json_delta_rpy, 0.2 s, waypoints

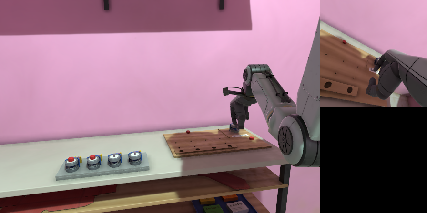R -4 -559 77, 1 -3 -100, -18 -98 2, 15, tips 22 32 128, 23 80 130, 7 53 90, -13 49 80. Base. Camera 385 254 378, -9 -97 -23, -99 10 -4

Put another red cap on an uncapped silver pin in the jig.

{"arm": {"position": {"x": -55.0, "y": -12.3, "z": -9.2}, "rotation": {"roll": -0.1, "pitch": 0.5, "yaw": -4.5}, "thumb": {"thumb_x": 0.1, "thumb_y": 0.1, "thumb_z": 0.0}, "index": {"index_x": -0.1, "index_y": 0.0, "index_z": -0.1}, "middle": {"middle_x": -0.1, "middle_y": 0.1, "middle_z": 0.2}, "ring": {"ring_x": 0.0, "ring_y": 0.1, "ring_z": -0.6}}}
